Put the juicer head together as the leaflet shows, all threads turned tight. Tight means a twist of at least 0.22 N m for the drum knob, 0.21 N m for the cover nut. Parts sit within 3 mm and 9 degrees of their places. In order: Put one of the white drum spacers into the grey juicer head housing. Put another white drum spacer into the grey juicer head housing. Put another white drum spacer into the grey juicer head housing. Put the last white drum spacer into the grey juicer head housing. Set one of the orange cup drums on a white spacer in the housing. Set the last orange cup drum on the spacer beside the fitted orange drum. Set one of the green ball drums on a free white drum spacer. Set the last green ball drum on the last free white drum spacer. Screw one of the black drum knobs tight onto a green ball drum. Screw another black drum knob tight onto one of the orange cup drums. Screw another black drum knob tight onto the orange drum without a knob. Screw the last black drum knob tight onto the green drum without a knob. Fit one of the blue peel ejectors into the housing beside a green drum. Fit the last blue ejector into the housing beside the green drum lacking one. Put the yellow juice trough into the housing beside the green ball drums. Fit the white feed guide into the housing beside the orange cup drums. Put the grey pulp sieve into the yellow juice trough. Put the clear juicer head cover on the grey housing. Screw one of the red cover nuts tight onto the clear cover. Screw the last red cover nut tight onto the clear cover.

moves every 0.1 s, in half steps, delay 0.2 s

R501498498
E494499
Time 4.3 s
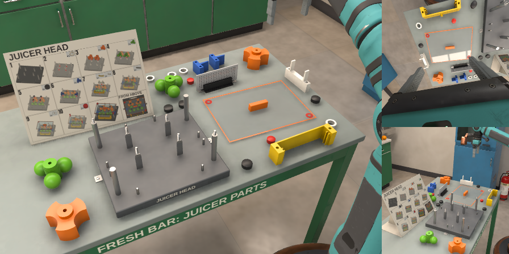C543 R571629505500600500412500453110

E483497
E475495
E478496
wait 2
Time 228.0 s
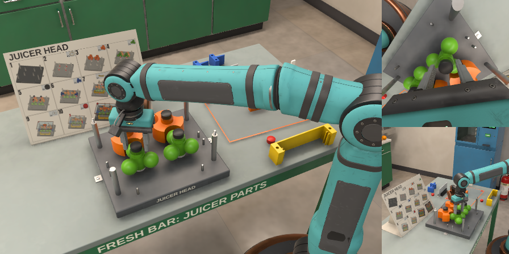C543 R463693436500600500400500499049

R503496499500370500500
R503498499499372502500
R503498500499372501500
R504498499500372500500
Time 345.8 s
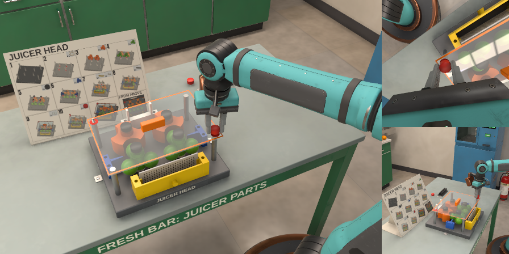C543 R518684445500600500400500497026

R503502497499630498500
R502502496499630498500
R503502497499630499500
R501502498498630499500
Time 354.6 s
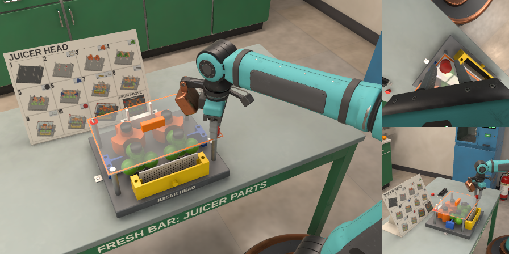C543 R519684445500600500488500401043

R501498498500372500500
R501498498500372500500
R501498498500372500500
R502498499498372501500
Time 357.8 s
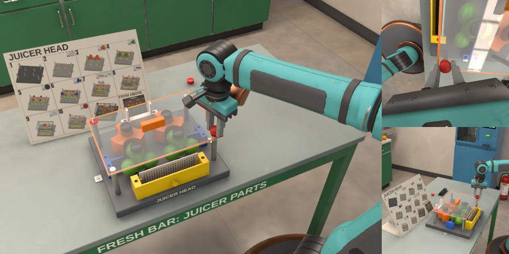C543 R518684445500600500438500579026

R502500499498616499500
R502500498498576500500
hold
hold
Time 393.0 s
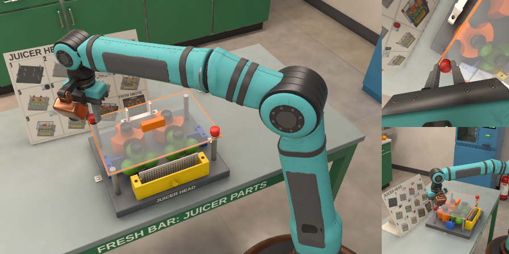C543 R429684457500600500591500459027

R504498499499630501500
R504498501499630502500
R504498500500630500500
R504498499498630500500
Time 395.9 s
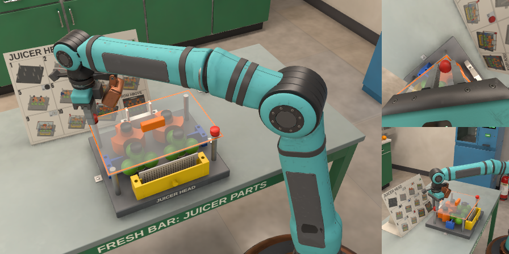C543 R429684457500600500502500600027

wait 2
R502498500500456502516
R504498500500410502500
R504498498500378500500
R502496498500372500500
R503496499500370500500
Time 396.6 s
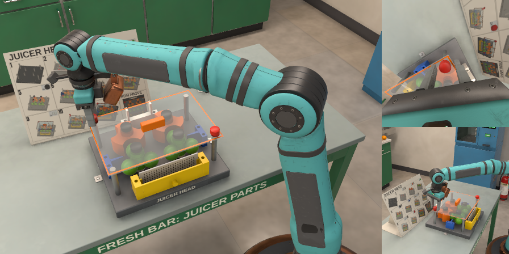C543 R429684458500600500478500598043

R503496500500370500500
R504496499500372500500
R502498499501372502500
R502498499501372502500
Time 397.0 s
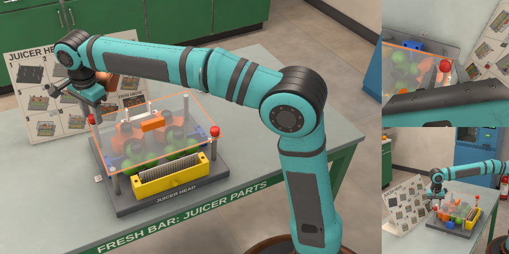C543 R429684458500600500414500551043

R502498500502372502500
R504496498502372500500
R502496499502372501500
R503496499500370500500
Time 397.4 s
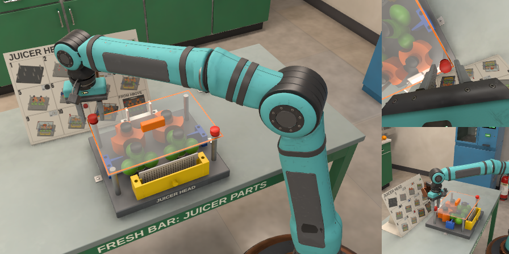C543 R429684458500600500404500473043

R503496500500370500500
R503498500500372500500
R504498498500372500500
R504498499500372500500
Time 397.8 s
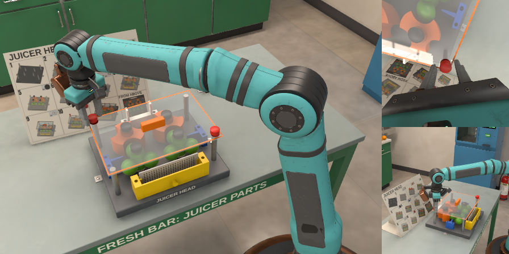C543 R429684457500600500454500411043

R502496498500372500500
R502496500500372500500
R503496499500372500500
R503498499500370500500
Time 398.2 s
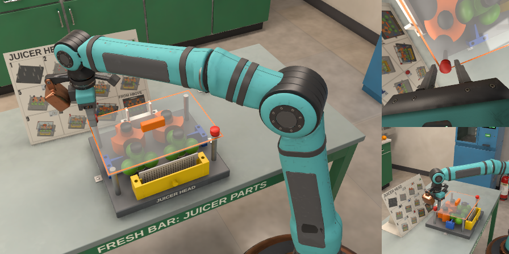C543 R429684457500600500533500406043

R503496500500370500500
R502496499500372500500
R502496499500372500500
R502498500500372500500
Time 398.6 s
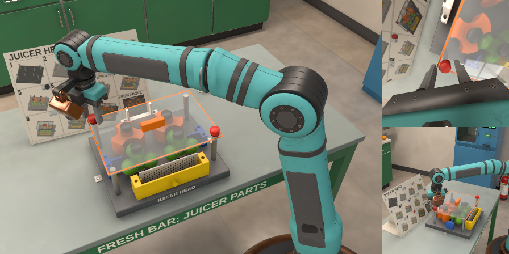C543 R429684457500600500591500460043

R504498500500372500476
R502498498500428500500
R503496499500516500500
R503496499500590500500
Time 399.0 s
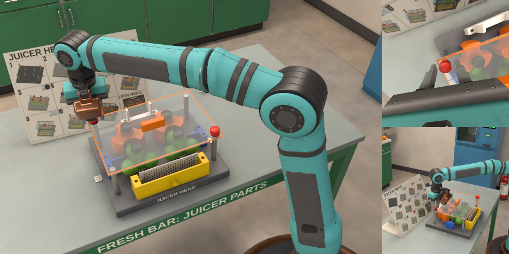C543 R429684457500600500592500538042

R504496500500622500500
R504496499500628500500
R504496500500628500500
R504496499500628500500
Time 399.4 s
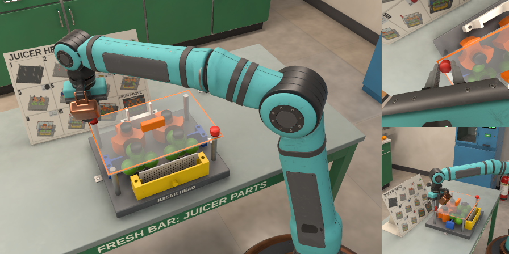C543 R429684457500600500600500508026

R504496499500630500500
R504496500500630500500
R504496499499630501500
R503496500499628502500
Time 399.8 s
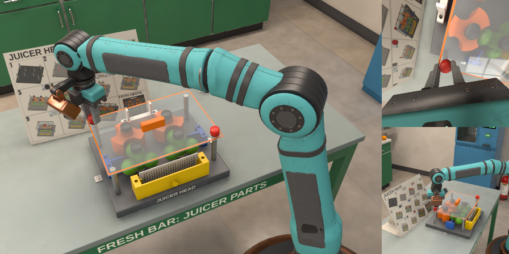C543 R429684457500600500574500433026

R504496500500628500500
R504496499498628500500
R504496500498628500500
R504496499498628500500
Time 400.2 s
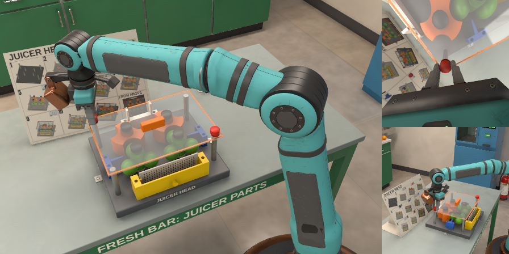C543 R429685457499600500502500400026

R504496498500630500500
R504496499500630500500
R504496499500630500500
R503496499500628500500
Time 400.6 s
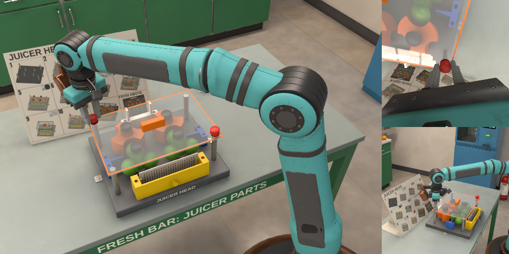C543 R429685457500600500429500430026

R504496500500628500500
R504496499500628500500
R504496500498628500500
R504496499498628500500
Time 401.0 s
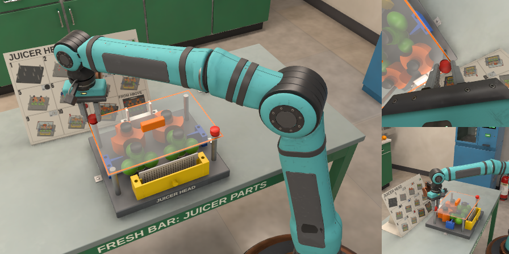C543 R429685457500600500400500504026

R504496500500630500500
R504496499500630500500
R503496500500630500500
R504496500500614500500
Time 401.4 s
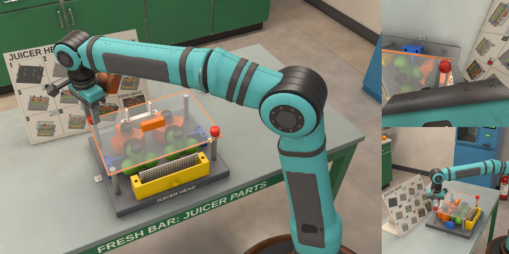C543 R429685457500600500434500575026

R504496499500574500500
hold
R504496500500508500500
hold
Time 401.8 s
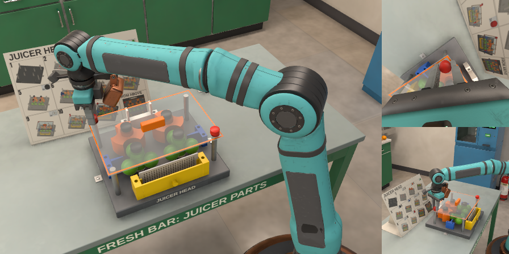C543 R429685457500600500498500600026

hold
R504496500500454500516
R504496500500408500500
R504496498500376500500
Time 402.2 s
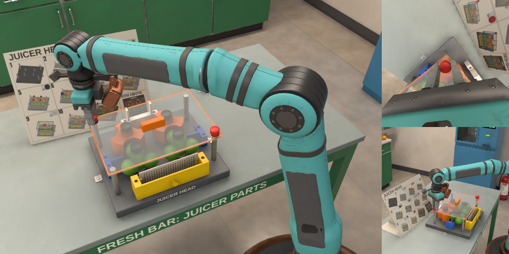C543 R429685457500600500502500600026

R502498498500372500500
R501498498500372500500
R501498498500372500500
R501498499501372501500
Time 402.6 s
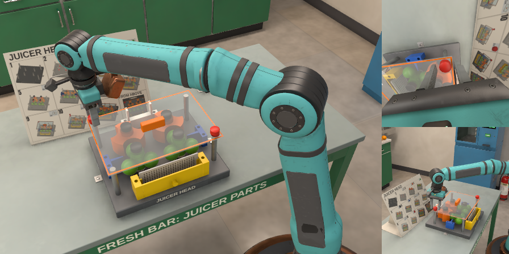C543 R429685457500600500441500581042

R504496500501372502500
R504496499503370501500
R504496499502370500500
R502498498502372500500
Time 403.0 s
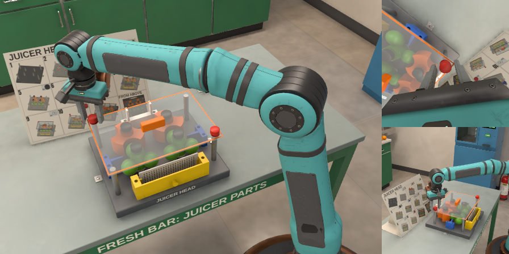C543 R429685457500600500401500513042

R502498501500372500500
R503496499500372500500
R503496500500372500500
R502496499500372500500
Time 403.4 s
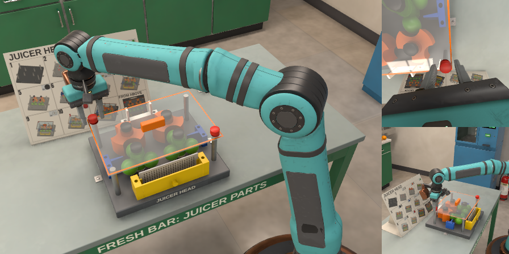C543 R429685457500600500423500437042

R502498499500372500500
R502498499500370500500
R504498500500370500500
R504496499500372500500
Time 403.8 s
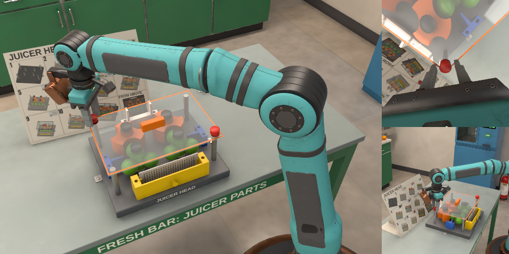C543 R429685457500600500493500400042

R503496499500372500500
R503496499500372500500
R503496500500372500500
R503498500500372500500
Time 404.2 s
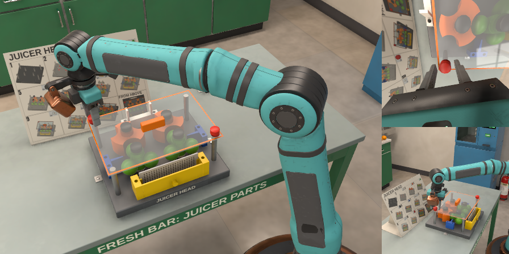C543 R429685457500600500568500426042

R502498499500372500500
R502498500500370500500
R502496498500372500477
R502496498500428500500
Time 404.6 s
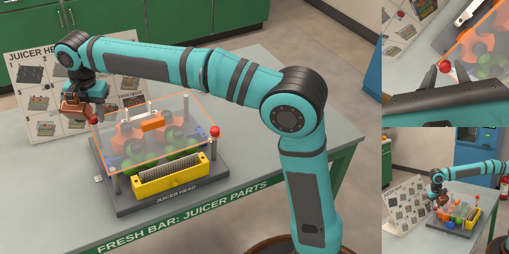C543 R429685457500600500600500498042

R503496499500516500500
R504498500500590500500
R504498500500622500500
R504498499500630500492
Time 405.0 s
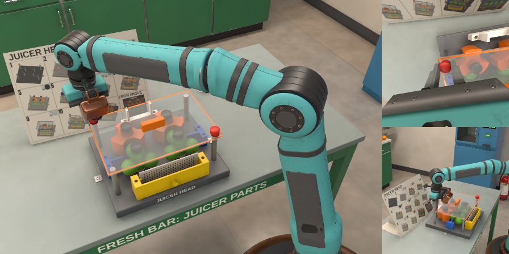C543 R429685457500600500590501544027

R504498500500630500500
R504498500500630500500
R504498499498630501500
R504498500498630501500
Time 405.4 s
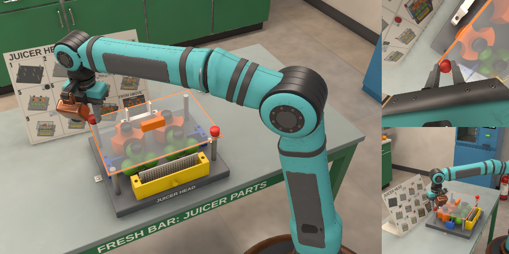C543 R429685457500600500595500468027

R504498499499630501500
R504498501500630500500
R504498500498630499500
R504498499498630500500
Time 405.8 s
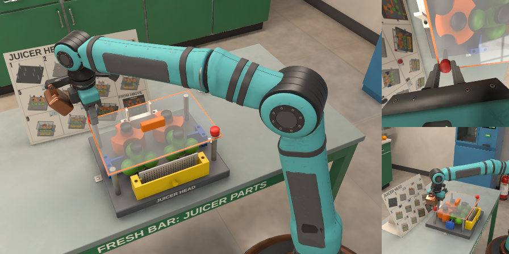C543 R429685457499600500541500409027

R504498500498630500500
R504498499500632500500
R504498498500632500500
R504498499498630501500
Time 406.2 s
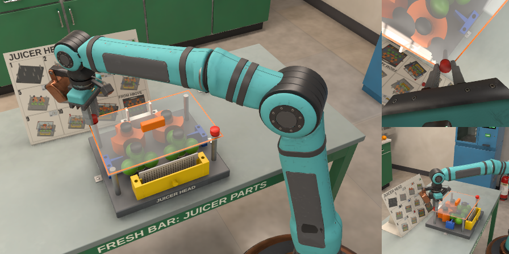C543 R429685457499600500462500407027

R504498498499630501500
R504498500499630502500
R504498500498630499500
R504498499498630500500
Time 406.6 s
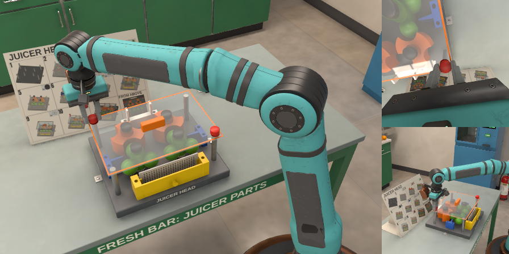C543 R429685457499600500406500465027

R504498500498622500500
R504498499500608500500
R504498498500586500500
R504498499500568500500
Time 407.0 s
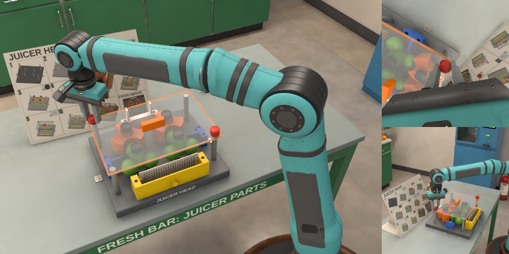C543 R429685457499600500410499543027

R504498499500546500500
hold
R503498500500510500500
hold
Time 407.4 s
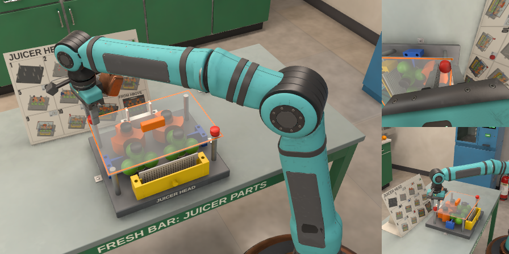C543 R429685457499600500438499578027

hold
R503498500500502500512
hold
hold
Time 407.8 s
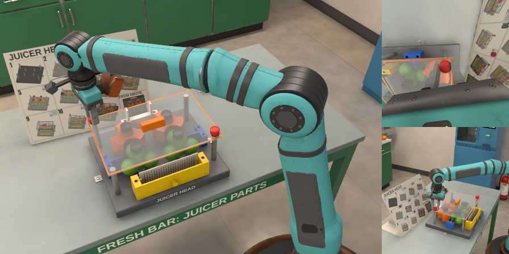C543 R429685457499600500441499581027

hold
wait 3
R504494498
R504490498
R504474498498498499500
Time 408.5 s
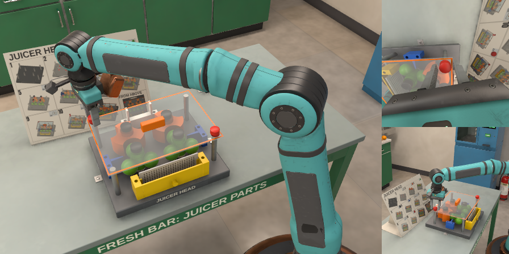C543 R429685457500600500441500581039

R507456497498496499540
R517432493500490500540
R533414485500482500540
R551402479500472500500
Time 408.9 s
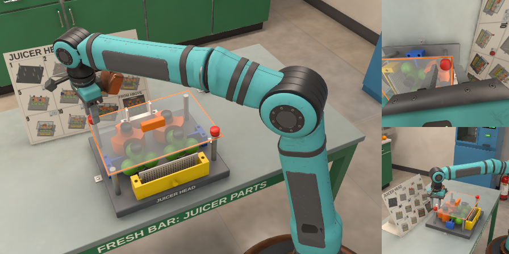C543 R430681457500600500440500580040

R566402473500464500500
R565416472500462500500
R560432475500466500500
R542456482500474500500
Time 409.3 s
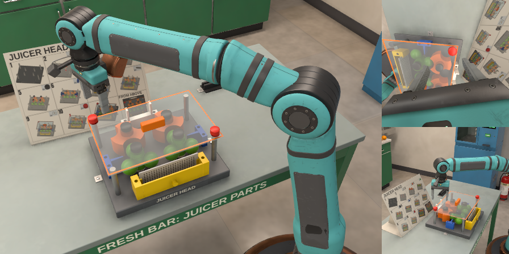C543 R437666454500600500429500570080

R527474489
R513488493500494500500
hold
hold
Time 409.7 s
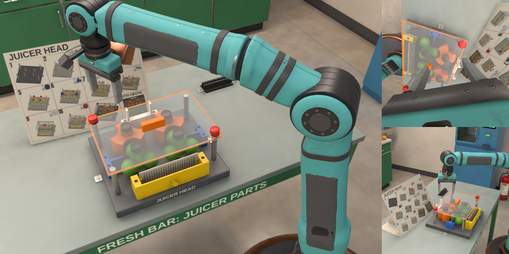C543 R445656451500600500418500557080

R503496501
hold
hold
hold
hold
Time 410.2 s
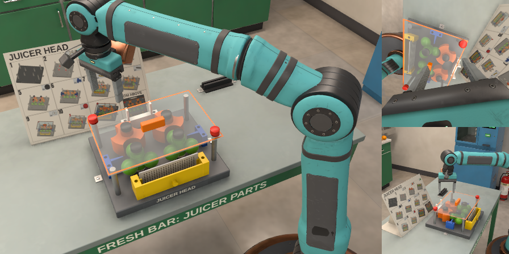C543 R446656450500600500417500556080

hold
hold
hold
hold
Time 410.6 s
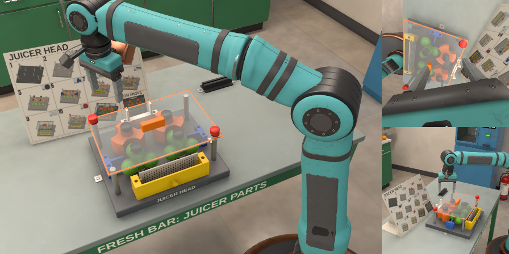C543 R446656450500600500417500556080

hold
hold
hold
hold
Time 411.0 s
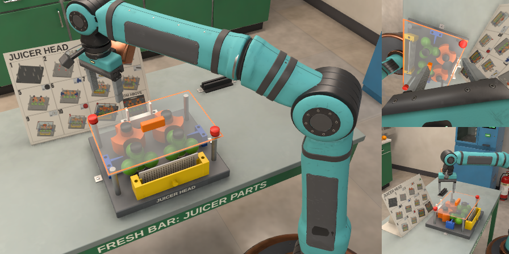C543 R446656450500600500417500556080

done
